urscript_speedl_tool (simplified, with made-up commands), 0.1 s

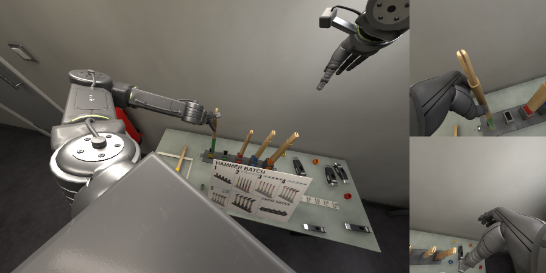R 319 208 333, 0 100 0, 63 0 78, 81, tips 13 -10 103, 18 89 104, 3 90 105, -11 90 102, -24 88 86. L 46 508 406, 41 90 -12, -5 -11 -99, 12, tips 13 -21 104, 13 -54 105, 6 -38 53, -9 -36 47, -18 -36 42. Base. Head 39 55. Camera 835, 0 82 57, 100 0 0

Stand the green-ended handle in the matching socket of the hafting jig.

right: speedl(in_tool([0.000, 0.000, 0.000, 0.00, 0.00, 0.00]), a=5)
right: rq_move(0)
right: set_thumb([0.000, 0.000, 0.000])
right: set_index([0.000, 0.000, 0.000])
right: set_middle([0.000, 0.000, 0.000])
right: set_ring([0.000, 0.000, 0.000])
right: set_little([0.000, 0.000, 0.000])
left: speedl(in_tool([0.137, 0.005, 0.132, -0.21, 0.02, 0.51]), a=5)
left: rq_move(255)
left: set_thumb([0.000, 0.000, 0.000])
left: set_index([0.000, 0.000, 0.000])
left: set_middle([0.000, 0.000, 0.000])
left: set_ring([0.000, 0.000, 0.000])
left: set_little([0.000, 0.000, 0.000])
set_base([0.000, 0.000, 0.00])
set_head([0.00, 0.00])
